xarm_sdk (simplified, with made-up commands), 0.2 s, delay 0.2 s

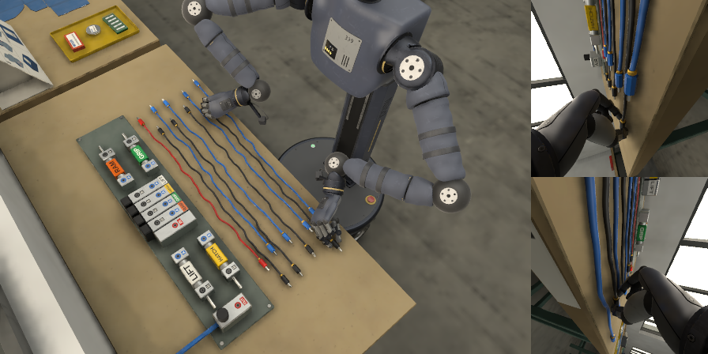R 418 -283 11, 7 -80 -60, 100 7 2, 6, tips 14 31 124, 15 62 125, 6 44 74, -10 40 66, -22 39 59. L 424 354 11, 9 79 -60, -100 9 -2, 6, tips 14 -31 124, 15 -62 125, 6 -44 74, -10 -40 66, -21 -39 59. Base. Camera 906 605 1155, -35 -40 -85, -78 63 2
right.set_servo_cartesian([418.3, -283.4, 11.0, 177.9, 53.1, 92.4])
right.set_gripper_position(56)
right.move_thumb(13.8, 31.5, 124.3)
right.move_index(15.4, 61.8, 124.9)
right.move_middle(6.3, 43.7, 74.0)
right.move_ring(-9.6, 40.2, 65.8)
right.move_little(-21.6, 39.4, 59.4)
left.set_servo_cartesian([423.7, 353.6, 11.2, -178.0, 52.9, -93.6])
left.set_gripper_position(57)
left.move_thumb(14.0, -31.4, 124.4)
left.move_index(15.3, -62.0, 125.4)
left.move_middle(6.3, -43.6, 74.4)
left.move_ring(-9.8, -40.5, 66.1)
left.move_little(-21.4, -39.0, 59.4)
base.move(0.0, 0.0, 0.0)

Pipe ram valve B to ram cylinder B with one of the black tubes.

right.set_servo_cartesian([418.5, -283.6, 10.5, 177.9, 53.0, 92.4])
right.set_gripper_position(0)
right.move_thumb(14.8, 37.6, 124.4)
right.move_index(15.4, 58.0, 125.1)
right.move_middle(6.2, 43.7, 73.3)
right.move_ring(-9.7, 40.8, 65.2)
right.move_little(-21.4, 39.4, 59.5)
left.set_servo_cartesian([423.8, 354.1, 10.3, -178.1, 52.8, -93.6])
left.set_gripper_position(0)
left.move_thumb(15.0, -36.8, 124.4)
left.move_index(16.3, -54.8, 125.8)
left.move_middle(6.2, -43.4, 74.3)
left.move_ring(-9.8, -40.5, 66.2)
left.move_little(-21.2, -39.1, 59.4)
